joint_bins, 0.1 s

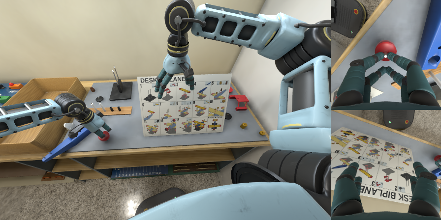R joints 117 49 -98 106 -69 97 148, 438 -184 283, 0 0 -100, 0 100 0, 112, tips 19 -66 131, 19 66 131, -19 66 131, -19 -66 131. L joints 104 39 -122 99 -81 57 84, 496 149 66, 7 -12 -99, 88 48 0, 4, tips 19 9 130, 19 -11 130, -19 -5 130, -19 5 130. Torso joints 729. Base. Head -21 50. Camera 126 -27 574, 59 -23 -77, -35 -94 0

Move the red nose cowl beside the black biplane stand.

128 128 128 128 128 128 128 255 128 128 128 128 128 128 128 128 128 128 128 128 130 129 129 129 129 130 128 0 128 128 128 128 128 128 128 128 128 128 128 128 128 128 128 128 128 128
